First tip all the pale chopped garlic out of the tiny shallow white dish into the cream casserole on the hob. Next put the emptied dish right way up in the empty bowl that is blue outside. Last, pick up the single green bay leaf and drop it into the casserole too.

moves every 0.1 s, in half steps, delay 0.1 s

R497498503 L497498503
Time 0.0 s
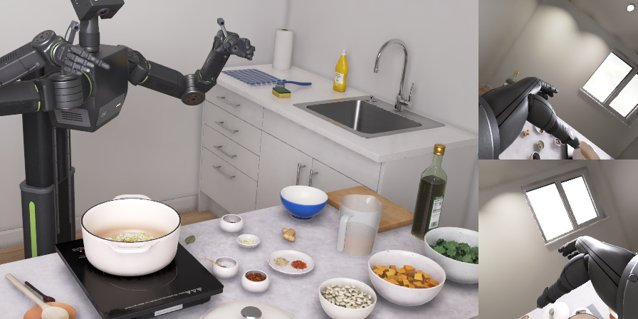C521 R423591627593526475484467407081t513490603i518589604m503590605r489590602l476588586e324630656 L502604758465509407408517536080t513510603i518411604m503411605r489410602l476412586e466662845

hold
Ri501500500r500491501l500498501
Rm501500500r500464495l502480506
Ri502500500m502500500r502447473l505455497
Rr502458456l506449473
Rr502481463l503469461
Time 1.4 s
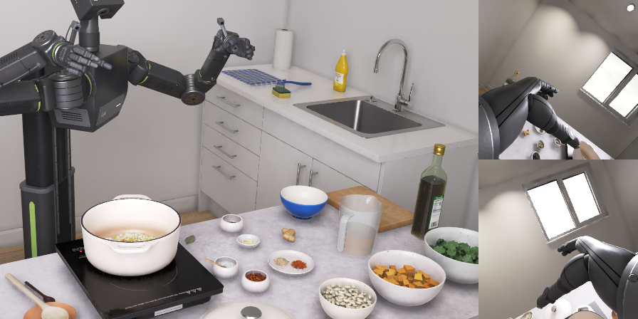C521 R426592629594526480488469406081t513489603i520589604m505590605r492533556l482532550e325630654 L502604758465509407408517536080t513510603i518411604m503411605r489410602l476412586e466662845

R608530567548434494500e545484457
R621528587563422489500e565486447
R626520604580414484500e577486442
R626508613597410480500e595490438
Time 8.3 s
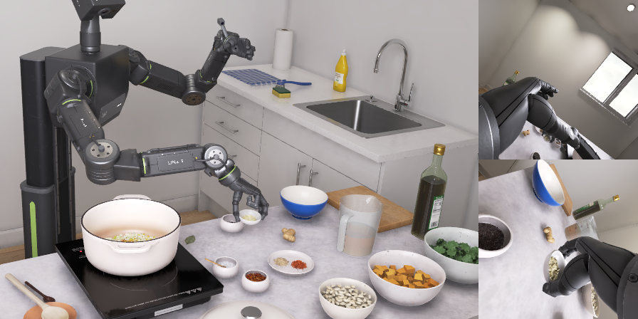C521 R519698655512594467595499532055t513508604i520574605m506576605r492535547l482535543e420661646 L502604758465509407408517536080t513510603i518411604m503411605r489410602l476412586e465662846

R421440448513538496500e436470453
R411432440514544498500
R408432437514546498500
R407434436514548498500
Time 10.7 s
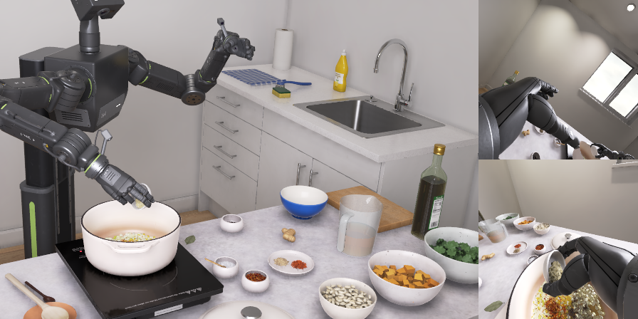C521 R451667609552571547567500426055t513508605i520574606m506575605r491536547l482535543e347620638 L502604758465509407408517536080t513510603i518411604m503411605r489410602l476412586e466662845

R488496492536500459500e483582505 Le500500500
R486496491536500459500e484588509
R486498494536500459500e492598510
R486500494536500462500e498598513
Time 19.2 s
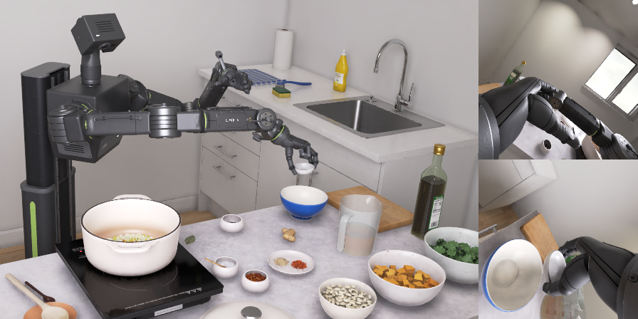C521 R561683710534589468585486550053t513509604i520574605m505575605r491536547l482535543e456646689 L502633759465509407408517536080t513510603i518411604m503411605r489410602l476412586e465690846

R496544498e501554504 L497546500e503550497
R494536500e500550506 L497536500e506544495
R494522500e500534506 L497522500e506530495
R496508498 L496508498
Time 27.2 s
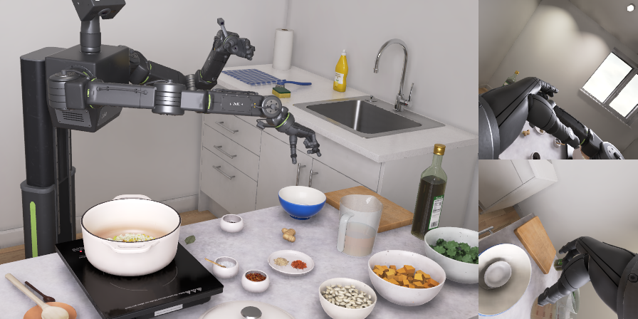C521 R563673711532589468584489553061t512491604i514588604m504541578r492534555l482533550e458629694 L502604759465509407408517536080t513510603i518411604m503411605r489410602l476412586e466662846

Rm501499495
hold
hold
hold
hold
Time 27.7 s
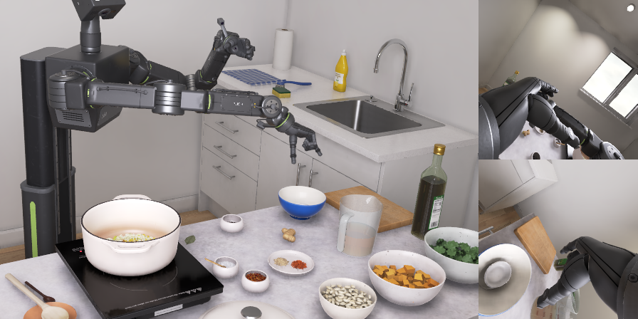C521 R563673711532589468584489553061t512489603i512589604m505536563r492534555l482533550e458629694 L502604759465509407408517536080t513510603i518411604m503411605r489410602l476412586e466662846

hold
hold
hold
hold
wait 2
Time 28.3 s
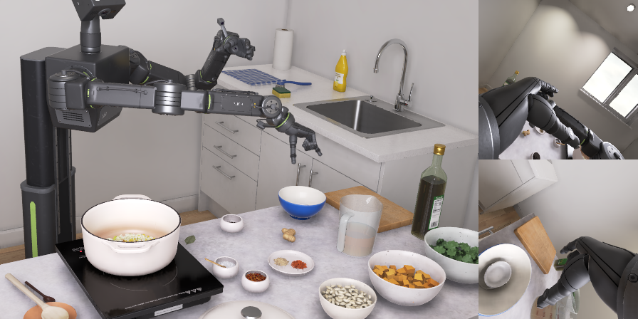C521 R563673711532589468584489553061t512489603i512589604m506536563r492534555l482533550e458629694 L502604759465509407408517536080t513510603i518411604m503411605r489410602l476412586e466662846

R478504488500504500500t500504501i500497501
R459512475501510501500t500510500i500489498
R436524458503516503500t500513495i500483490
R418532448506520503500t500514488i500486487
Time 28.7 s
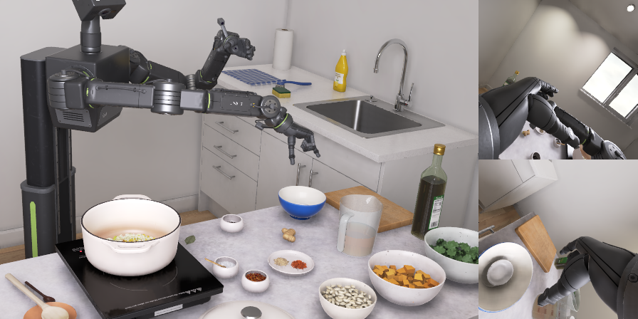C521 R561674709531589467585489551054t512494604i512584604m506536563r492534555l482533550e457627689 L502604759465509407408517536080t513510603i518411604m503411605r489410602l476412586e466662846

R407536441507524505500t501511488i501490490
R401538438505526506500t501507492i501497496e461472414
R400540437505526506500t501504497i501497499e457480420
R401540435504526507500e454486425
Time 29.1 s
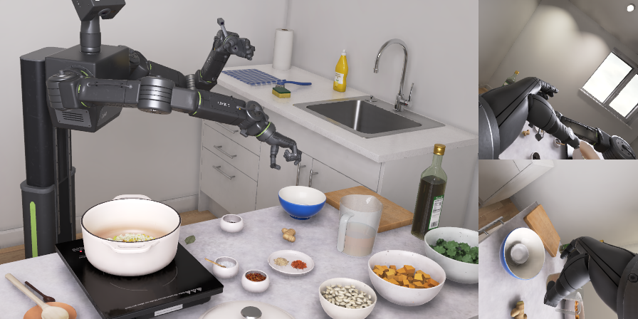C521 R546679700525590466591489539030t513510592i513567592m506536563r492534555l482533550e450621672 L502604758465509407408517536080t513510603i518411604m503411605r489410602l476412586e466662846

R403540437507526507500i500499500
R403540437507526507500t500502499
R401540435505528506500
R399542435504528507500
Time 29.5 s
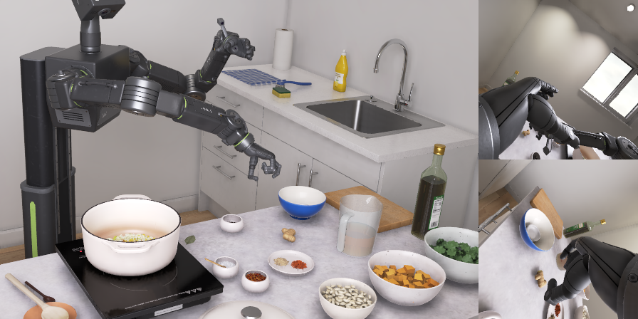C521 R530687690517592466596491525027t513512591i513566591m506536563r492534555l482533550e441619659 L502604759465509407408517536080t513510603i518411604m503411605r489410602l476412586e465662846

R400542434504528507500e445510442
R401542435504526507500
R403540437505526506500
R403540437505526506500
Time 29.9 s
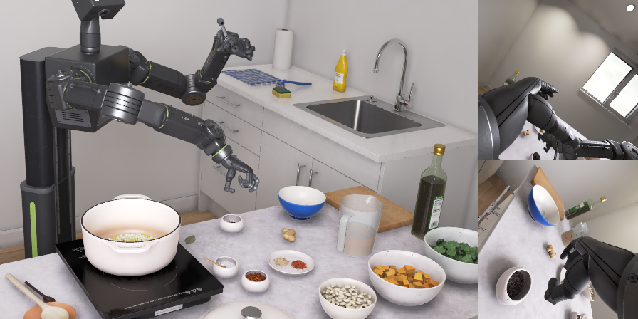C521 R513694679509594466599493509025t513513590i513566591m506536563r492534555l482533550e431622648 L502604758465509407408517536080t513510603i518411604m503411605r489410602l476412586e466662846

R403540437505526506500
R403540437504526507500e430536452
R406540437504526507500
R410538439503526506500
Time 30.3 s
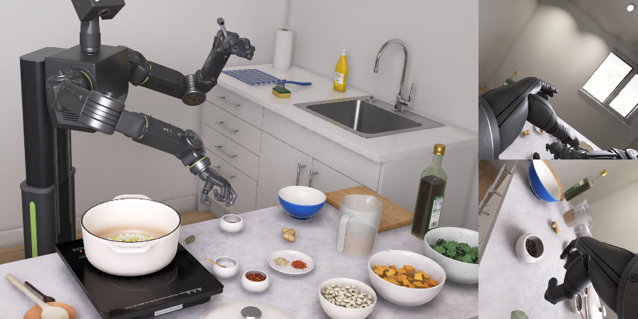C521 R496701669502595469600496494025t513513590i513566591m506536563r492534556l482533550e420626639 L502604758465509407408517536080t513510603i518411604m503411605r489410602l476412586e466662846

R422532449504522504500
R437524460503518503500
R460514477
hold
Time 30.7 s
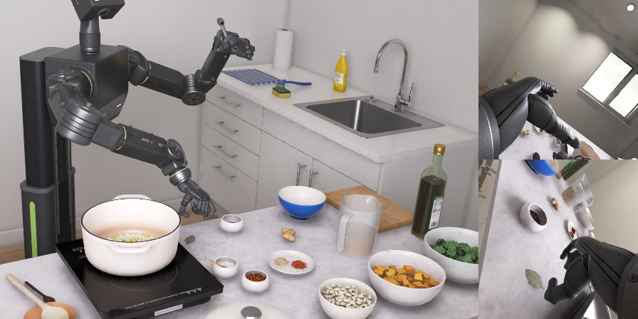C521 R482707659495596471598499480025t513513590i513566591m506536563r492534555l482533550e408631634 L502604758465509407408517536080t513510603i518411604m503411605r489410602l476412586e466662846

R494502497
hold
hold
hold
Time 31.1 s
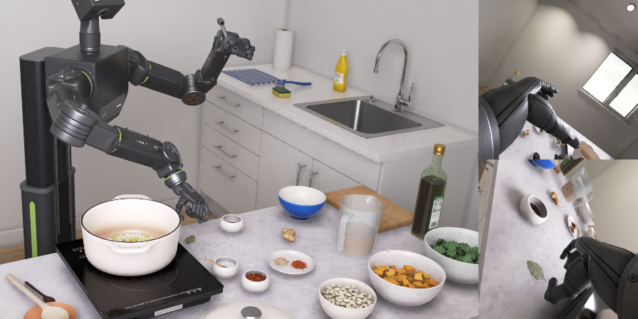C521 R480708658494596472598500478025t513513590i513566591m506536563r492534555l482533550e406631633 L502604758465509407408517536080t513510603i518411604m503411605r489410602l476412586e466662846

hold
R499498501
R501498501
hold
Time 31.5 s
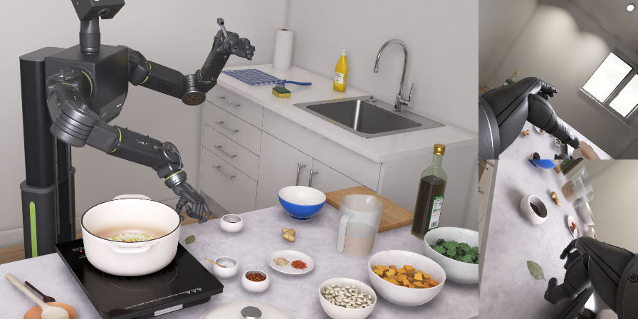C521 R480708658494596471598500478025t513513590i513566591m506536563r492534555l482533550e406631633 L502604758465509407408517536080t513510603i518411604m503411605r489410602l476412586e466662846

hold
hold
hold
R497512500511500498500
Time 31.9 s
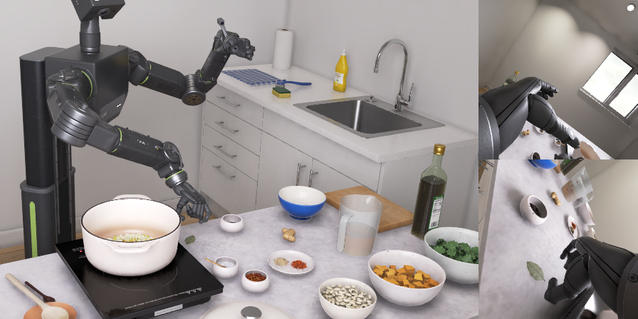C521 R480708658494596471598500478025t513513590i513566591m506536563r492534555l482533550e406631633 L502604758465509407408517536080t513510603i518411604m503411605r489410602l476412586e466662846

R497528497523500496500
R496544496534500493500
R496552493541500492500
R496552493536500492500
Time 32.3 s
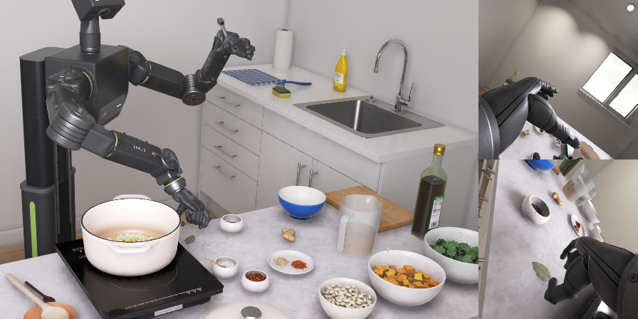C521 R480713658496599485598500478025t513513590i513566591m506536563r492534555l482533550e404633632 L502604758465509407408517536080t513510603i518411604m503411605r489410602l476412586e466662846

R496546496527500494500
R496534498e500508500
R497524500
R499514501501500499500
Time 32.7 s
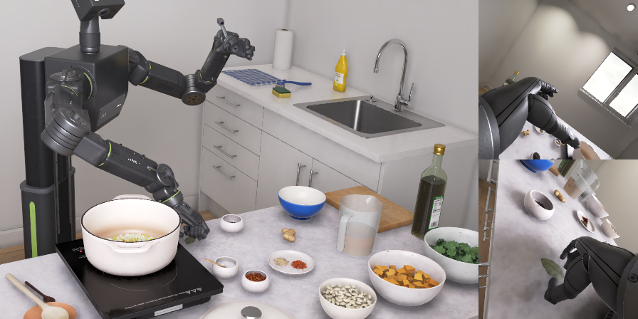C521 R480721657499600500598501479025t513513590i513566591m506536563r492534555l482533550e401637632 L502604758465509407408517536080t513510603i518411604m503411605r489410602l476412586e466662846

hold
hold
hold
hold
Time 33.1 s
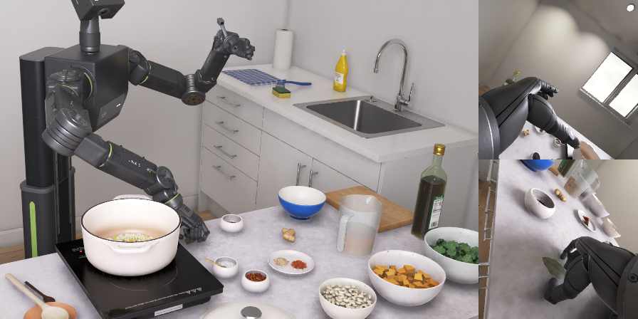C521 R480722658500600500598500478025t513513590i513566591m506536563r492534555l482533550e401637632 L502604758465509407408517536080t513510603i518411604m503411605r489410602l476412586e466662846

hold
R499502501
Ri500500501
Rt500504500i500495501
hold
R496504501
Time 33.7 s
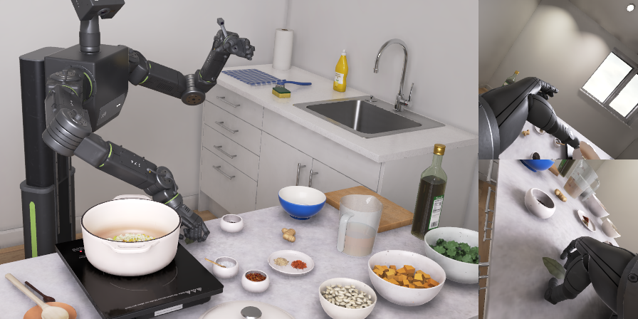C521 R480722658500600500598500478024t513514590i513565591m506536563r492534556l482533550e401637632 L502604758465509407408517536080t513510603i518411604m503411605r489410602l476412586e466662846

R496504501i501495500
hold
R496502501t501502500i501495500
Rt501503500i500496501
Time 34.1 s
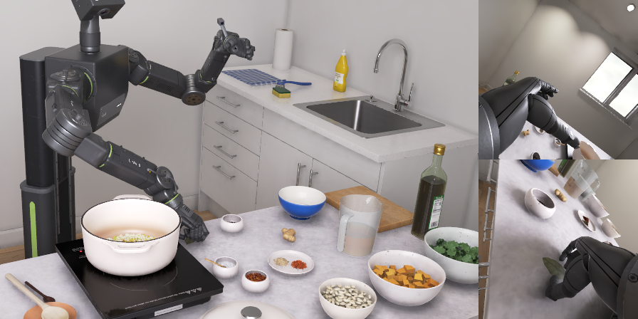C521 R480722658500600500598500479018t513517590i514560591m506536563r492534555l482533550e401637632 L502604758465509407408517536080t513510603i518411604m503411605r489410602l476412586e466662846

Ri500496501
Rt500503500i500496501
R497504500t500503501i500496501
Rt500503501i500496501
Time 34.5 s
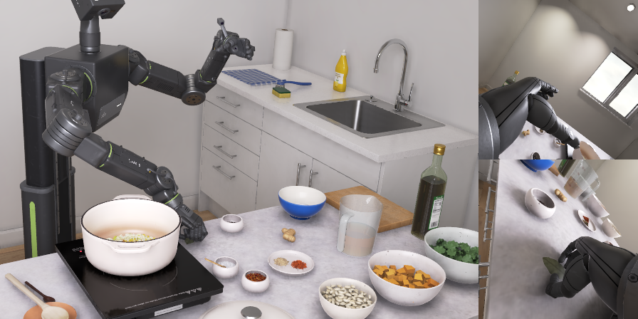C521 R480722658500600500598500478013t514520590i514556591m506536563r492534555l482533550e401637632 L502604758465509407408517536080t513510603i518411604m503411605r489410602l476412586e466662846

R496504501t500501500i500499500m500500499
R496504501m500500498r500500498l500500498
Rt500500499m500500498
R497502500m500500498r500500497
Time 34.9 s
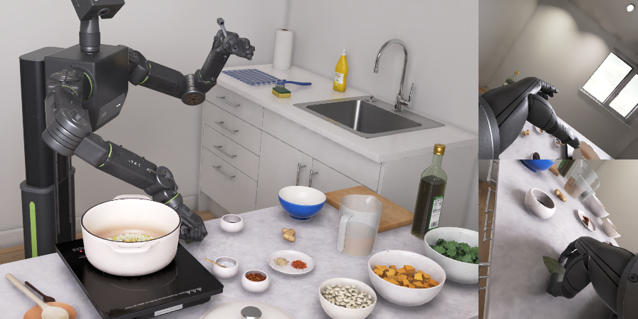C521 R480722658500600500598500478012t514521590i514556591m506536562r492534555l482533550e401637632 L502604758465509407408517536080t513510603i518411604m503411605r489410602l476412586e466662846

Rm500500498l500501499
hold
hold
R497496500
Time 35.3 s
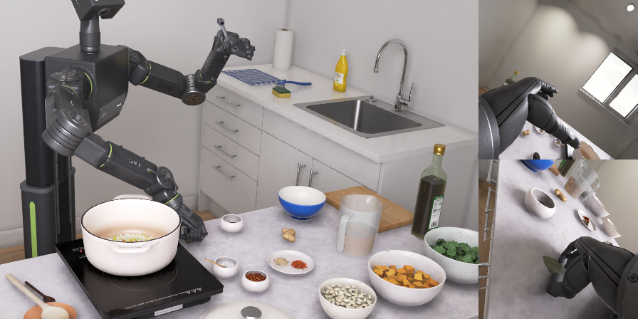C521 R480722658500600500598500479012t514521590i514556591m506536559r492534552l482533547e401637632 L502604758465509407408517536080t513510603i518411604m503411605r489410602l476412586e466662846

R497490500
R499478501
R499464501t500501500i500497500m500500499r500501499l500500499
R497448503
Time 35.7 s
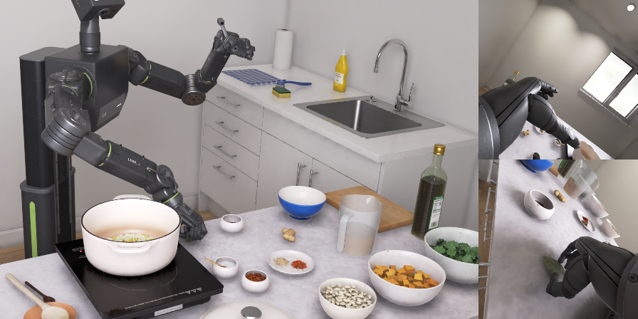C521 R480720657500600500598500479012t514521590i514556591m506536559r492534552l482534547e401636632 L502604758465509407408517536080t513510603i518411604m503411605r489410602l476412586e466662846

R499436501t500502500
R499436501
R499446501
R497466503
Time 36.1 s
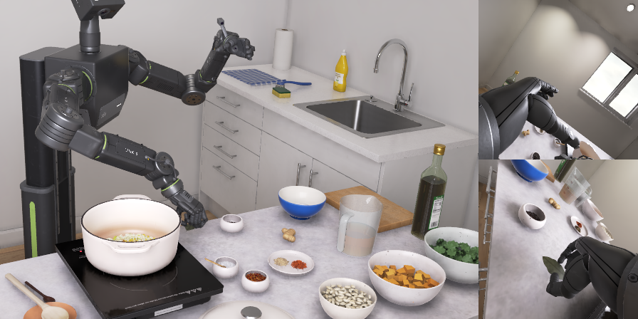C521 R480710658500600500598500478012t514521591i514555592m506536558r492535551l482534547e397633631 L502604758465509407408517536080t513510603i518411604m503411605r489410602l476412586e466662846

R499482501
hold
hold
hold
R492478491497500500500
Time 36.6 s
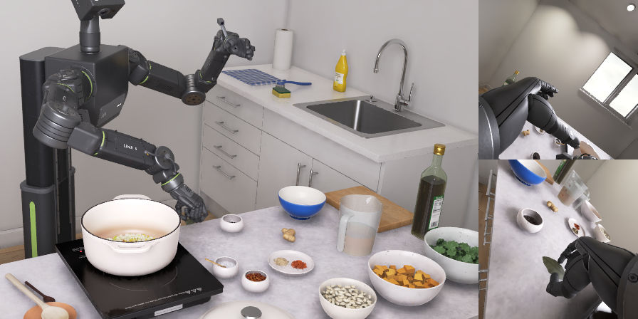C521 R480707658500600500598500479012t514522591i514555592m506536558r492535551l482534547e396632630 L502604758465509407408517536080t513510603i518411604m503411605r489410602l476412586e466662846

R484456479496500498500
R475428466493500498500
R468410456492500500500
R463398450489500499500
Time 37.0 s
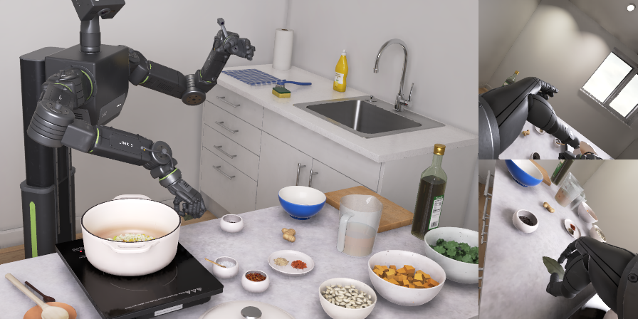C521 R478701655500600498598499478012t514522591i514555592m506536558r492535551l482534547e391631630 L502604758465509407408517536080t513510603i518411604m503411605r489410602l476412586e466662846

R463392447487500501500
R461392441486502499500
R457398437486502499500
R451412428484502501500
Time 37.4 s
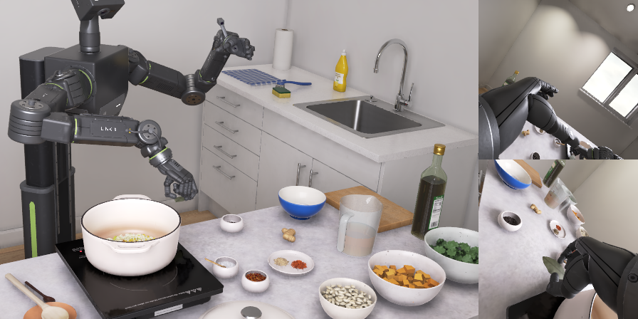C521 R472683645501600491598497478012t514522591i514555592m506536558r492535551l482534547e378631629 L502604758465509407408517536080t513510603i518411604m503411605r489410602l476412586e466662846

R446430422482500500500
R441454411479500500500e435530515
R436476405479500500500e431540516
R437498403480502499500e435538518
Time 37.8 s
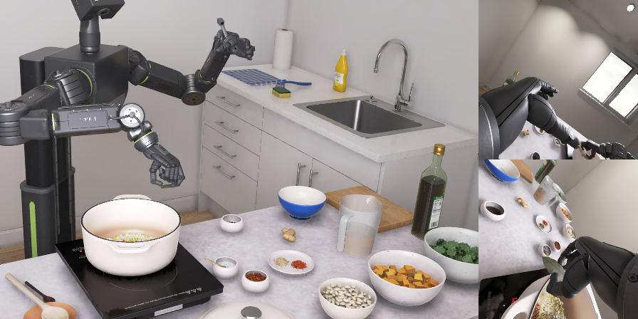C521 R463670632501598481597494478012t514522591i514555592m506536558r492535551l482534547e366634631 L502604758465509407408517536080t513510603i518411604m503411605r489410602l476412586e466662846

R441520411482502500500e442536520
R450540427484502501500e454524517
R462552446e465522515
R472564463494500500500e475512511
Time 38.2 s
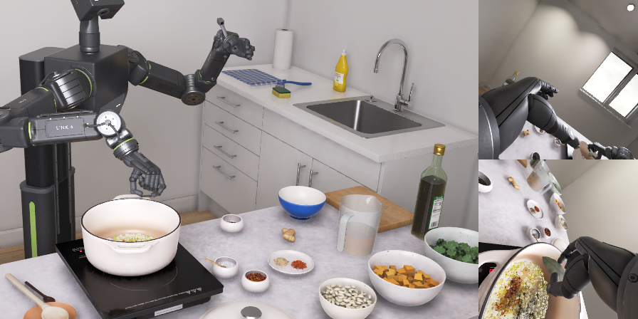C521 R453672616502596471597492478012t514522591i514555592m506536558r492535551l482534547e355640634 L502604758465509407408517536080t513510603i518411604m503411605r489410602l476412586e466662845

R479566473e481510509
R485560481
R488548487
R493528493
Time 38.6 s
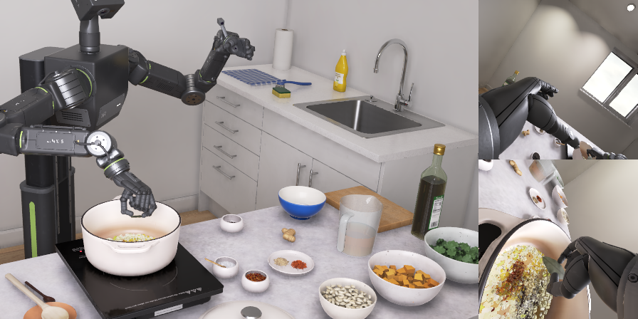C521 R449684610501595469597491479012t514522591i514555592m506536558r492535551l482534547e351642636 L502604758465509407408517536080t513510603i518411604m503411605r489410602l476412586e466662845

hold
hold
hold
hold
hold
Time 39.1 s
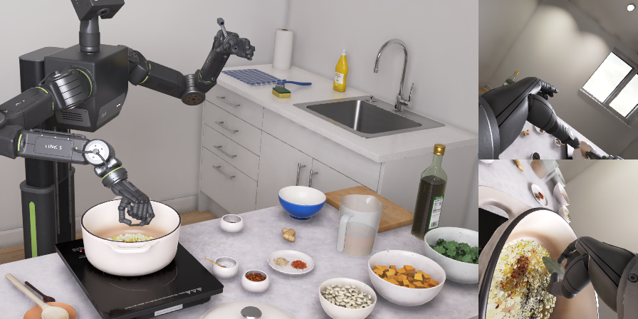C521 R449687608502595468597491479012t514522591i514555592m506536558r492535551l482534547e351642636 L502604758465509407408517536080t513510603i518411604m503411605r489410602l476412586e466662845

hold
R498498504
hold
hold
hold
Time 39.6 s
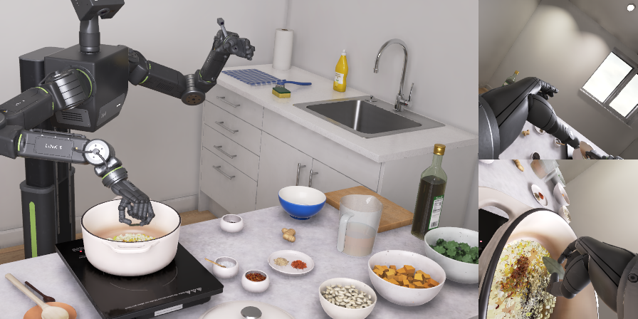C521 R449687609502595468597491479012t514522591i514555592m506536558r492535551l482534547e351642636 L502604758465509407408517536080t513510603i518411604m503411605r489410602l476412586e466662845

hold
Rt500498500i500502499m500500501r500500501l501500501
Rt499493500i499508499m500500503r500500502l500500501
Rt499489501i498513500m500500504l500500502
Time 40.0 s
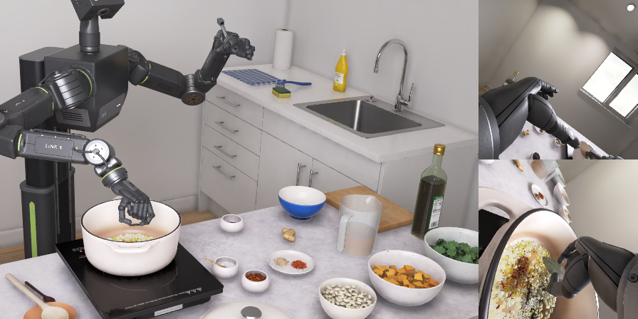C521 R449687609502595468597491479012t514521591i514555592m506536558r492535552l482534547e351642636 L502604758465509407408517536080t513510603i518411604m503411605r489410602l476412586e466662845

Rt498491500i499511500r500500502
hold
Rl500500501
Rt501499500r500500501
